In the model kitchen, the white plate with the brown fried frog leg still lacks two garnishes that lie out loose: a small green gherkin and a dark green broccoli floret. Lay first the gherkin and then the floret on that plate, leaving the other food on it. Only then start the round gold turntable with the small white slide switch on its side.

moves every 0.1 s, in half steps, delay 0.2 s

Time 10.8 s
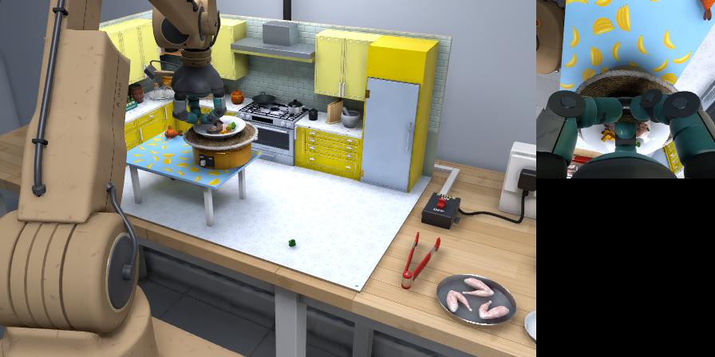C528 R460605510495600501565503576013t500485609i515508611m484509611e452512411

Rt500499499i502501497
Rt500498500m499501498
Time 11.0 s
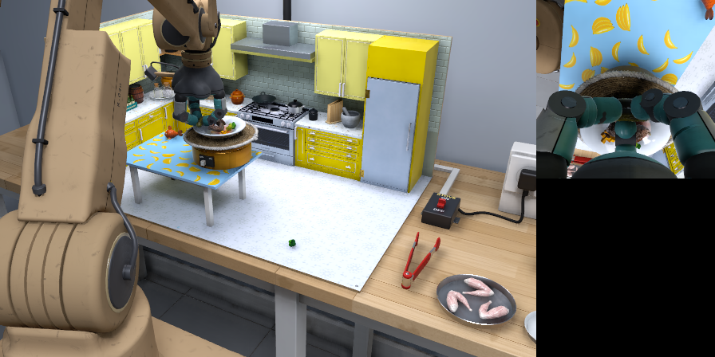C528 R460606510495600501565503576015t500484609i515509611m483510612e453512411

Rt500496500i504502499m497502498
Rt500492501i506503501m495503499
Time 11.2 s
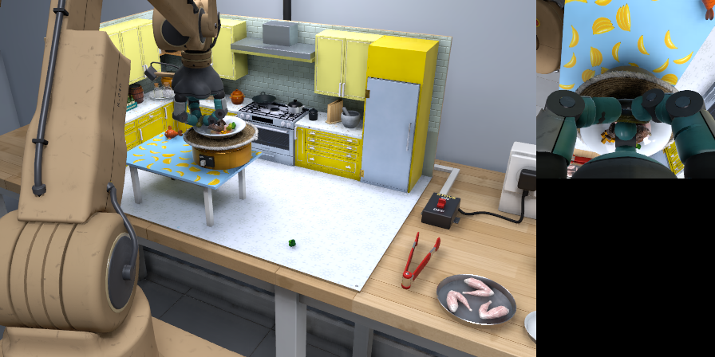C528 R460606510495600501565503576017t500484608i516509609m482510610e453512411

Ri505503501m496502500
Ri503502501m498501501
